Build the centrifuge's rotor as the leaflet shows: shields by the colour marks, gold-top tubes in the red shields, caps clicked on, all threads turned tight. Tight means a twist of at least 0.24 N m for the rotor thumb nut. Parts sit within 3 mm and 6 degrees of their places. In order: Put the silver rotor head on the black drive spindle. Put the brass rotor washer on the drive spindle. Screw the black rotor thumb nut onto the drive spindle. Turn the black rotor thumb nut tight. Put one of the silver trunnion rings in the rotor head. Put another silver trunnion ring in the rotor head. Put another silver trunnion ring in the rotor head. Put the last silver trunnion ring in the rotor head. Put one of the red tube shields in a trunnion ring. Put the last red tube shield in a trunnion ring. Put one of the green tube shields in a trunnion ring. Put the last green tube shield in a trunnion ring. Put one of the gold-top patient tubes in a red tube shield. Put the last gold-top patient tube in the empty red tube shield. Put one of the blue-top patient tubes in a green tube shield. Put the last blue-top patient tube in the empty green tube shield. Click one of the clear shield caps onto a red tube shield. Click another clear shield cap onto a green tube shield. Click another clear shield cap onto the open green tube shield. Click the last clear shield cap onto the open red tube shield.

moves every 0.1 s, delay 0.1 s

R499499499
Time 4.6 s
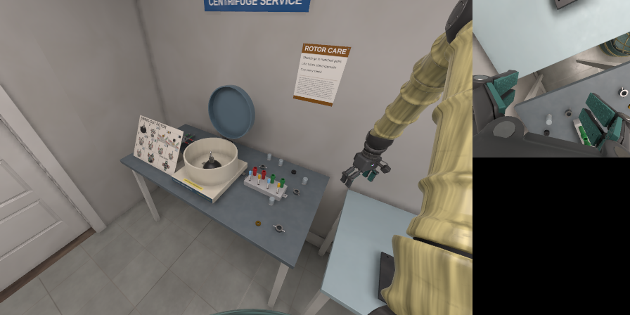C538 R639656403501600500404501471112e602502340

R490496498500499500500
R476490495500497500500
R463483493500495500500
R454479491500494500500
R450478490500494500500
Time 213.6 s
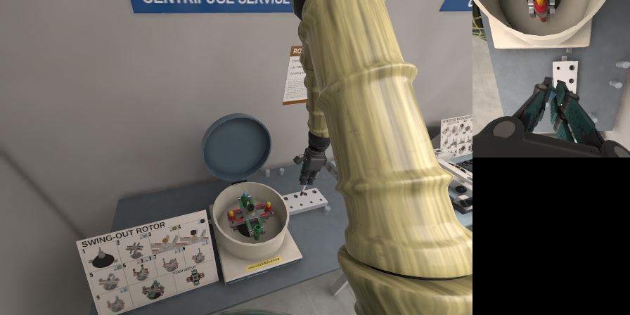C538 R576646396500600500504500600010e534492343

R459476474
R459483471
R458490469
R458495467
R459498466
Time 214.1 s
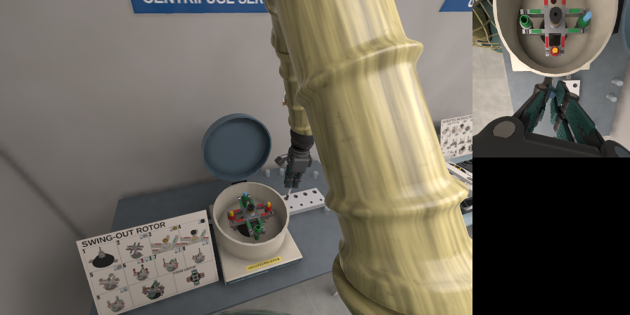C538 R554637381500600500504500600010e516481326

R459500465
R459502465
R460504466e485491477
R461505466e497489481
R468505472e501491486
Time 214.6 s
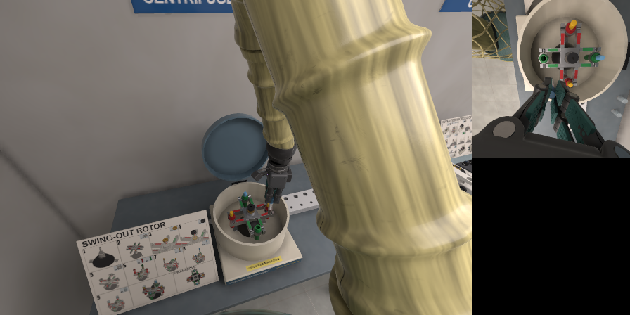C538 R533638362501600500504500600010e504476312

R476505479
R486507488
R494508496
R499509500
R501509501
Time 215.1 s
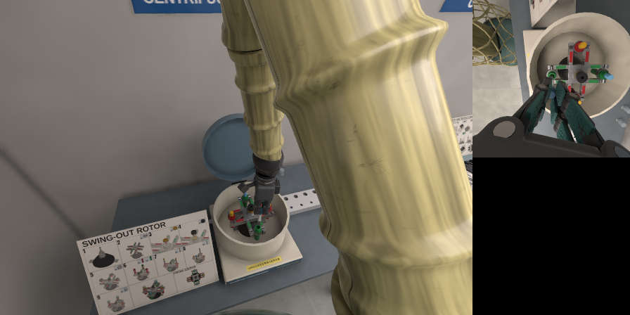C538 R524641354500600499504501600010e503474308

hold
hold
hold
hold
R500500500
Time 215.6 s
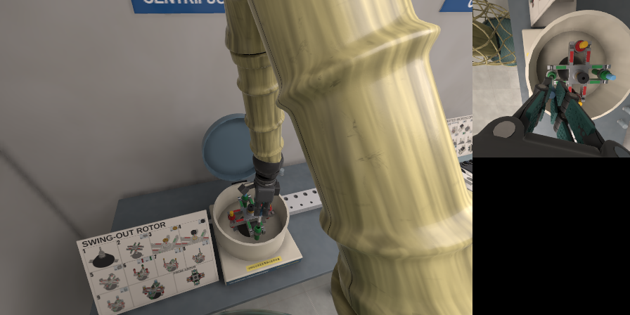C538 R524643355500600499504501600010e504475311

hold
hold
R498505500
R497510500
R498514500
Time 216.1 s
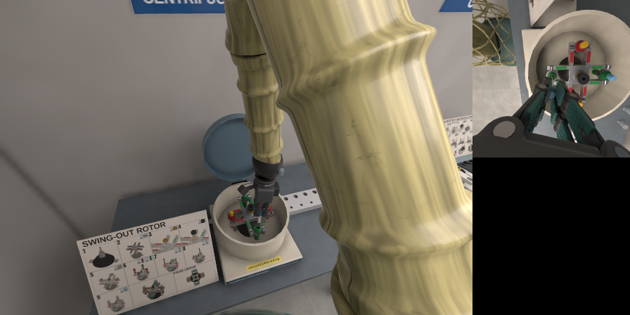C538 R524644355500600499504501600010e505476312

R500515500
R501509500
R500503499
hold
hold
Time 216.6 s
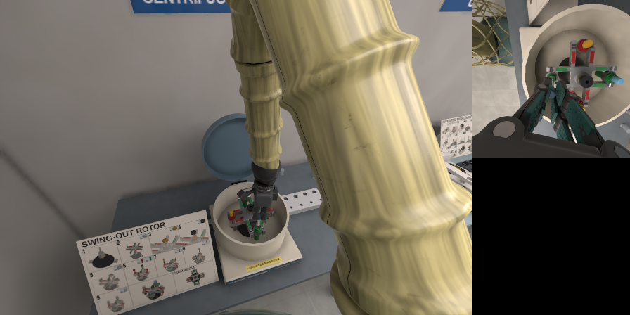C538 R523650354500600499504501600010e507479318

R500512500
R500525500
R500531501
R501529501
R500522499
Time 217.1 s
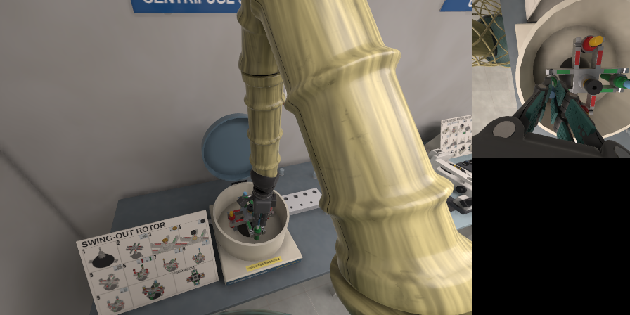C538 R523660354500600499504501600010e512484327

R499514499
R500507499
hold
hold
hold
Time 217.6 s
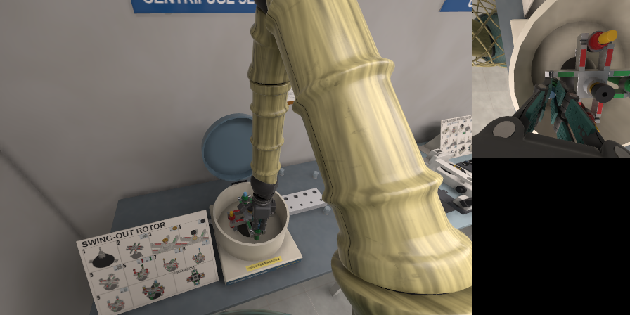C538 R523666354500600499504501600010e518489336

hold
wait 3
R499501500
R498503501500500500522
hold
hold
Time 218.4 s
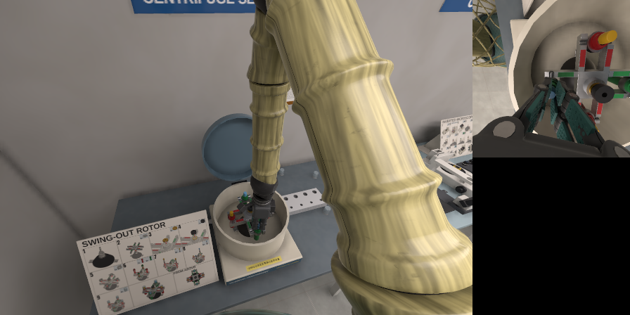C538 R523666355500600499504501600010e518489337

hold
R500497500500500500517
R501486503
R503475509
R507472524
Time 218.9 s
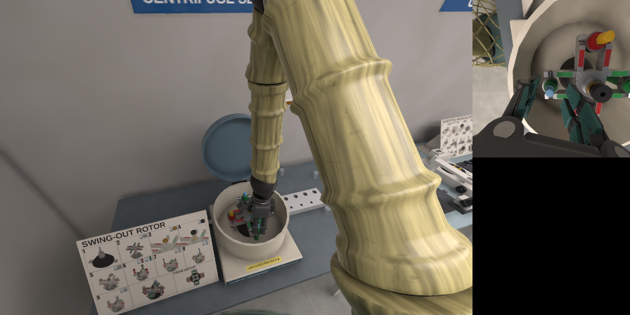C538 R523664355500600499504501600049e516488334

R512477538
R517483546500498500500
R520487548500496500500
R522490547500495500500
R524492546501494500500
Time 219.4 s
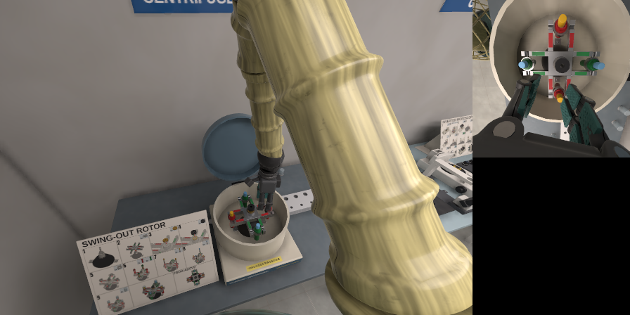C538 R529653372499600499502501600049e508486328

R526496545501493499500
R528501544501493499500
R529505543500493500500
R531508542501494500500
R532513540501494500500e519523528
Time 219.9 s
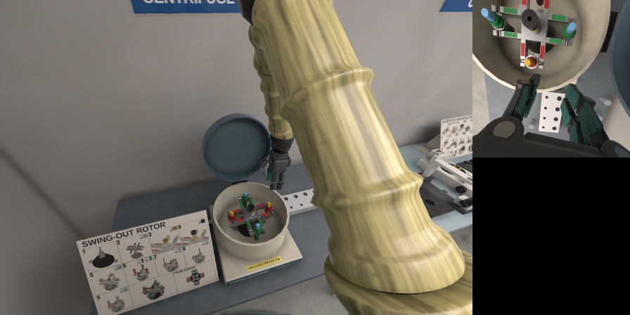C538 R545651399499600498488501599049e515494340

R530516538501493500500e514528528
R529518539501493499500
R528520539501493499500
R526522539501493500500
R525523541501493500500
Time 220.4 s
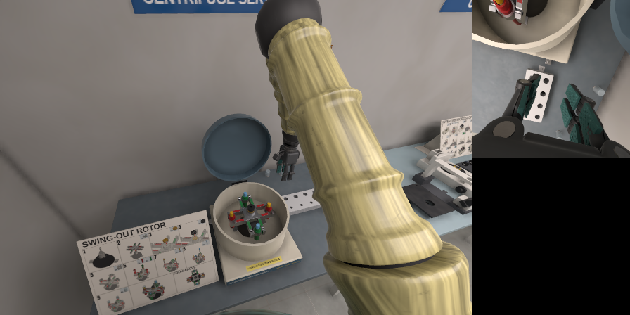C538 R562660421500600498476502597049e525509355

R521522543501494500500
R518521544501494500500
R514521545502493500500e507544520
R511520546502493500500
R507519547501494500500
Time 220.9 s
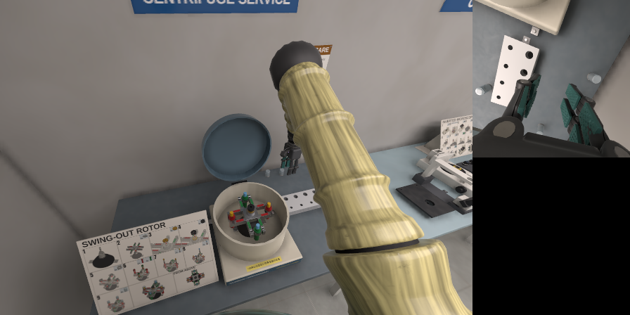C538 R573672445500600498463501593049e534531368

R506519548501494500500
R503522547502495500500
R501524544502497500500e507559512
R498525532501498500500e503553507
R497524518
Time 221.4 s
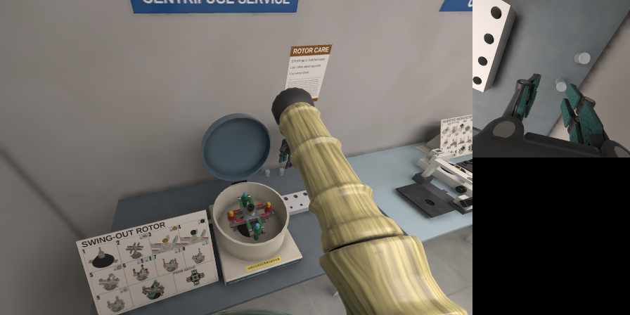C538 R576682468500600498455502589049e540560377

R499519508
R499514502
R498508500
hold
hold
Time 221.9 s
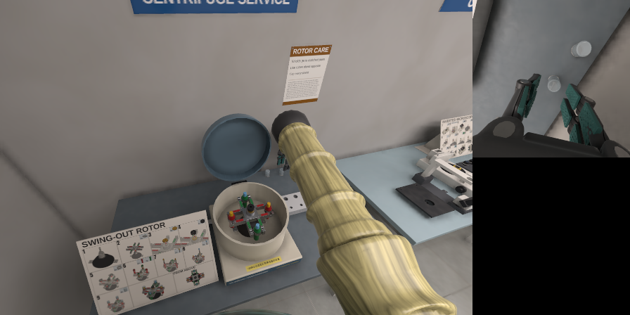C538 R576693475500600498454501589049e543574378

hold
hold
hold
hold
R499508501
R499517502
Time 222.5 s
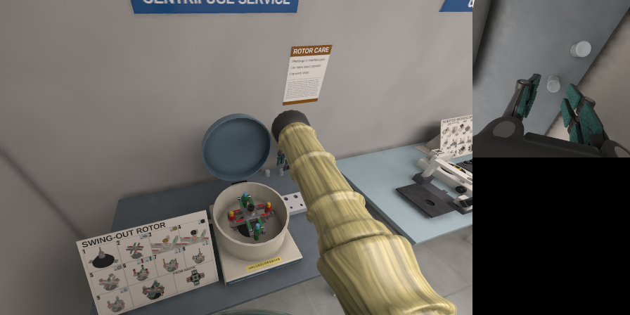C538 R576693475500600499454501589049e543574378

R500520501
R500515501
R500513499
R500510499501500500500
R500507499
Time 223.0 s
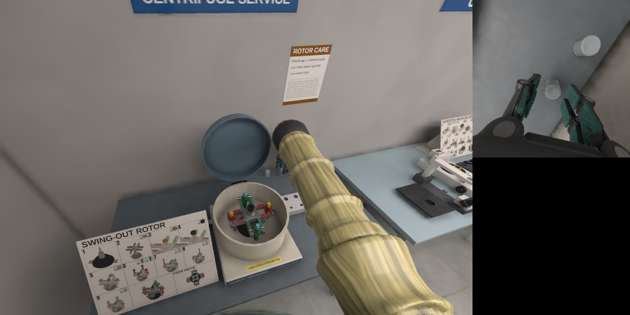C538 R575702476500600499454501589049e544583378

hold
hold
R499498500500500500466
hold
R500499499
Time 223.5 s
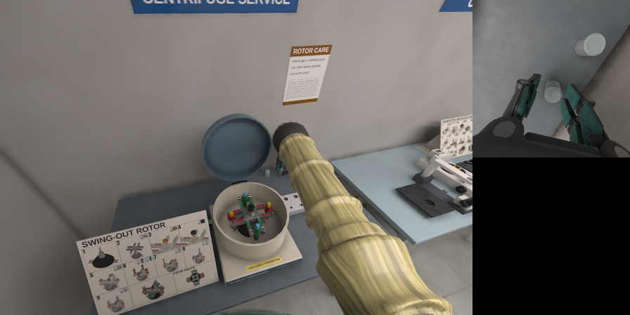C538 R576704476500600499454501589047e545584378

hold
hold
hold
R499485495
R498471488
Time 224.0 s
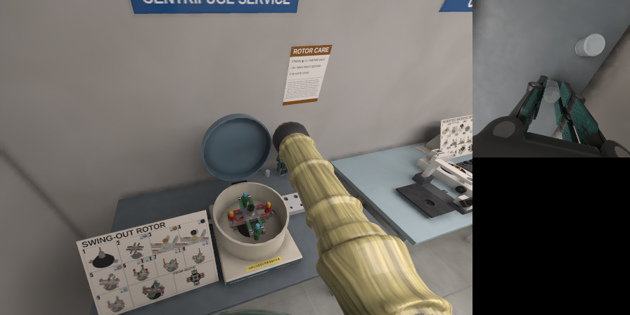C538 R576703475500600499454501589026e545584378

R497463474
R496466459
R496469453e483436489
R496472452
R497473452
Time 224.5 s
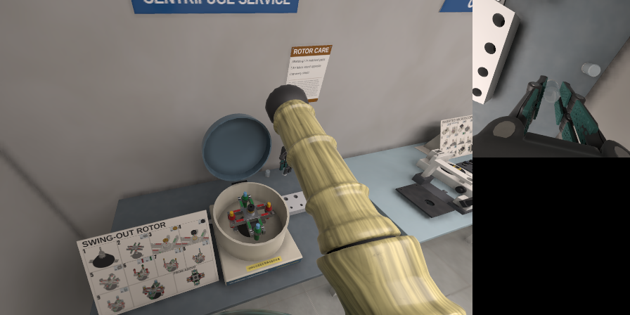C538 R575686458500600501454499589026e536554375

R496472452
R494469453
R492467454
R489467456
R485467458
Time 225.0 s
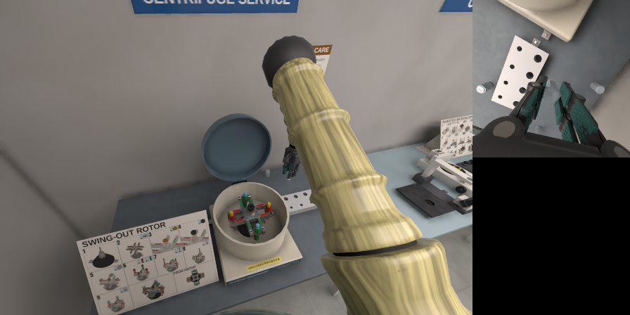C538 R572670432500600500454500589026e530526365

R479468459
R474471460
R471476459
R469481458
R468485458
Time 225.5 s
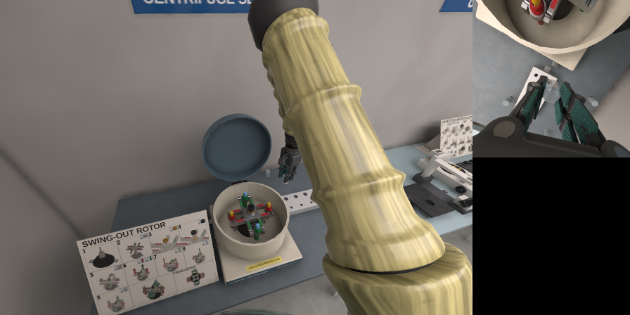C538 R561656413500600500454500589026e520504350

R468488456
R468492456
R469495456
R474499462e493484480
R480502470e507486489
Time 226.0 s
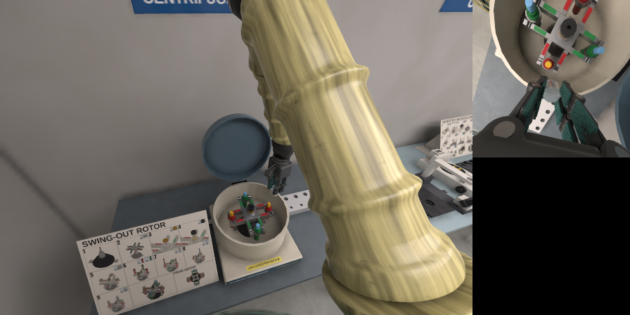C538 R543651387500600500454500589026e510491335

R489505483e510493498
R496507494e507500504
R498510499e505505507
R499509500
hold
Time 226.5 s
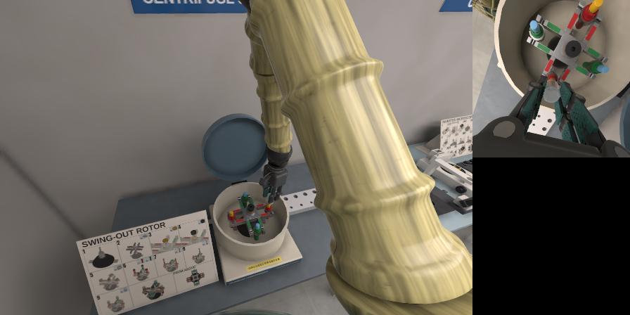C538 R538654380500600499454501589026e513488333

R500500500
hold
hold
hold
hold
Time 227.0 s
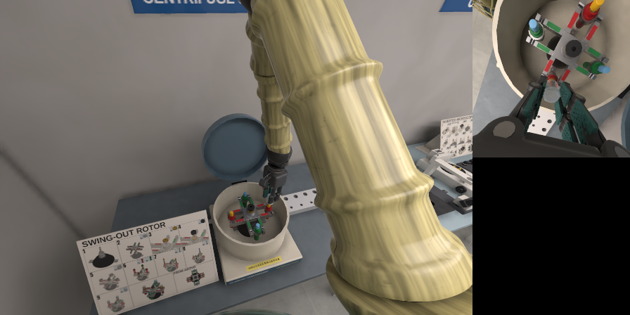C538 R538655381500600499454500589026e513489334

hold
R501505501498500504500
R502511502496500508500
R504514503495500509500
R505512502495500509500
R502506501497500506500
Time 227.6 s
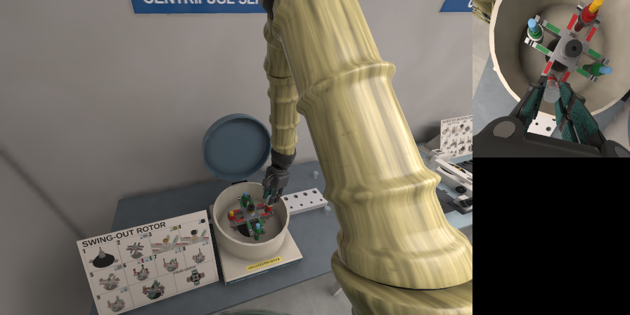C538 R539659381491599494454501589026e523491340

hold
R499499499
hold
hold
hold
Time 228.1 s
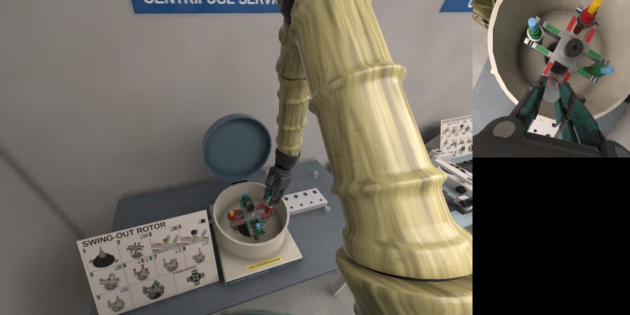C538 R540660382486599492454501589026e530493343

hold
hold
R500501500
R500503500
R500503500
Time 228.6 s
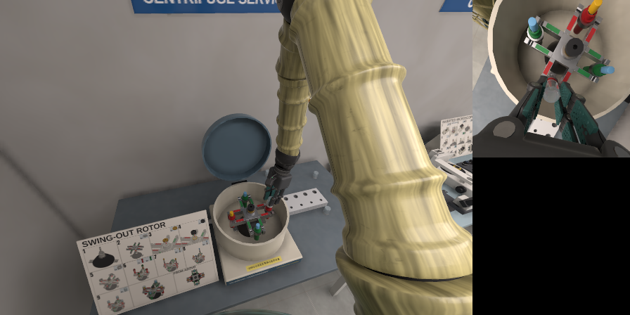C538 R540661382486599492454501589026e530493343

R499502500
R498501499
R498500498
R498500498
R498500499
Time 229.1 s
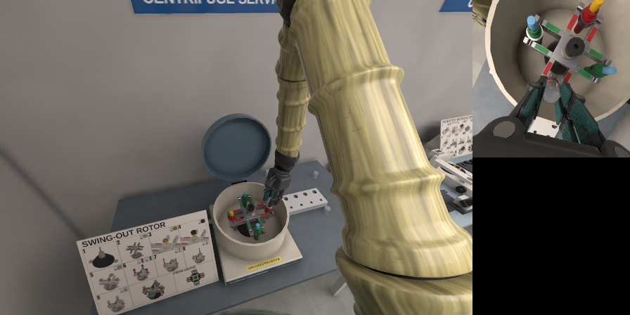C538 R539662381486599492454501589026e530493344

R498500499501500499500
R498501499501500498500
R498502499503500495500
R498503499504500492500
R498502498504500491500
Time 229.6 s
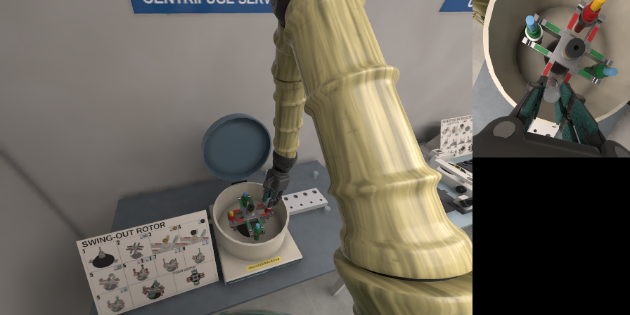C538 R539662381488599493454501589026e526494343

R498502498504500493500
R499501499503500496500
hold
hold
hold
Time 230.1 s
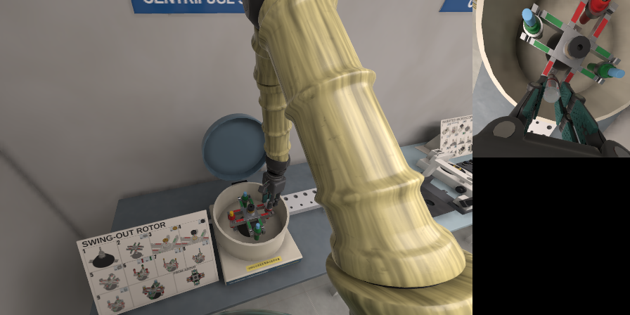C538 R538663381500600500454500589026e517494341

hold
hold
R500504500
R500507501
R500509501
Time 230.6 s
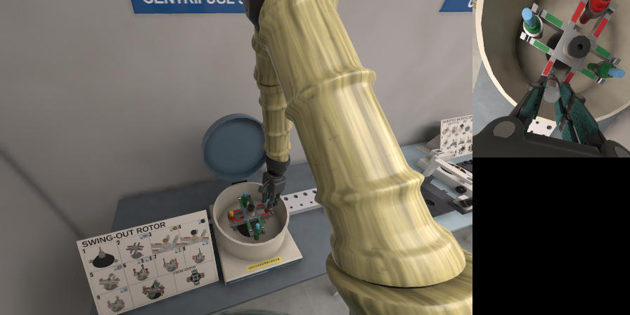C538 R538664381500600500454500589026e517495341

R501510501
hold
R501509502
R500503501
R500498501500500499500
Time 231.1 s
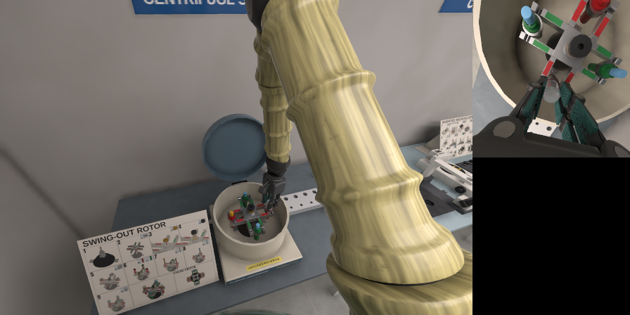C538 R538665381499600500454500589026e518496343

R500497501
R500497500
hold
hold
hold
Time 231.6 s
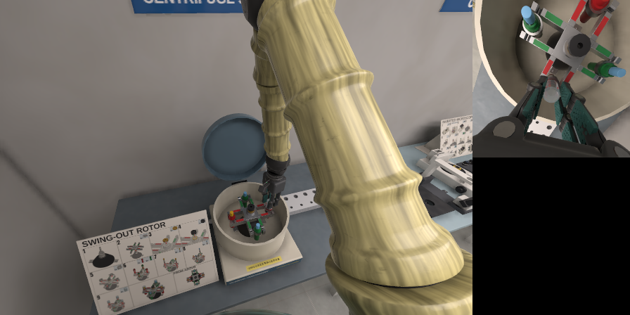C538 R538664381500600499454501589026e517495341

hold
hold
hold
hold
R500502500
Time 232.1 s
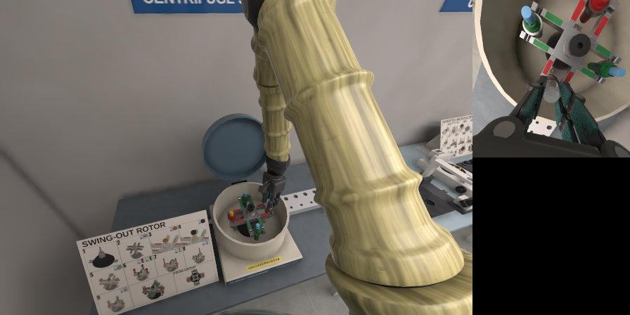C538 R538664381500600499454501589026e517495341

R500504500500500500519
hold
hold
hold
R499497499500500500504
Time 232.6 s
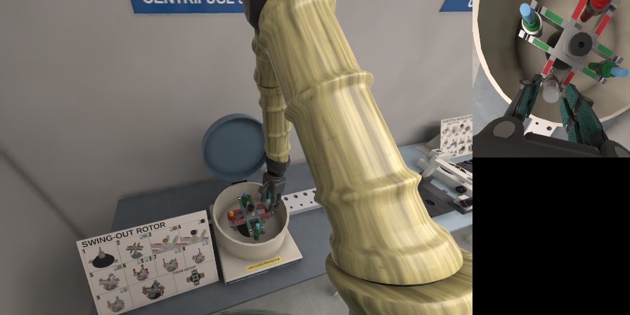C538 R538665381500600499454501589045e517496342

R500485500
R504473503
R518474513
R533483524
R541491533500501500500
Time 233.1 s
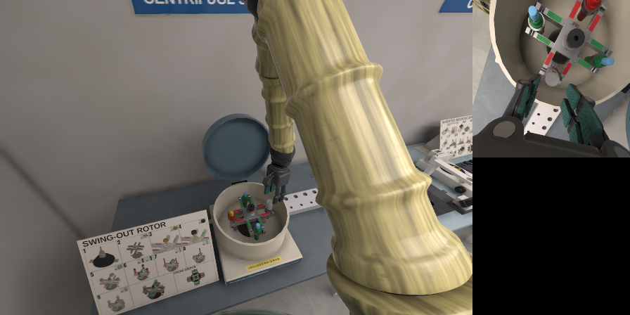C538 R544655385500600499454500589049e516491338

R543495535500502500500
R541497533500503499500
R539499532500503499500
R538503534500503500500
R539509536501504500500
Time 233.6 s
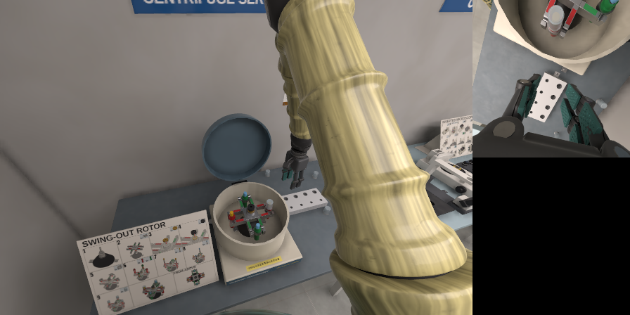C538 R566653403500600499458501591049e526496346

R537515537501504499500
R533519536501504499500
R528523535501504500500
R526527535501504500500
R527529535501504500500
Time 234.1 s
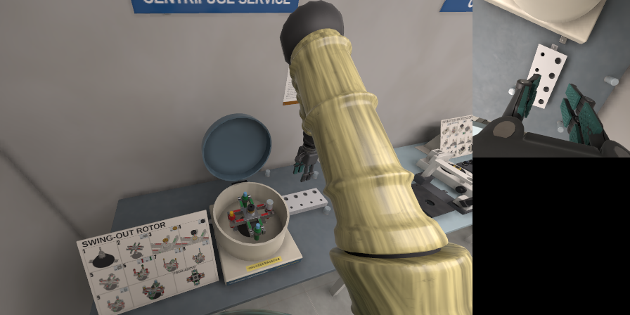C538 R585663423499600499465501594049e537512359

R529529535501503499500
R530525535501503499500
R530522535501504500500
R532520535501504500500
R534519536502504500500
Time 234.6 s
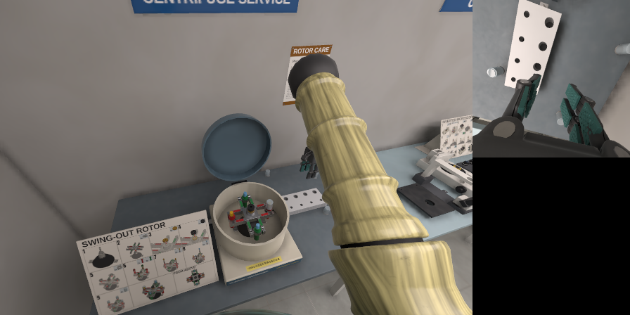C538 R599676440500600498470502596049e548535371

R535518536502504500500
R536516535501504500500
R536515534501503500500e536547506
R535513533502502500500
R530512527
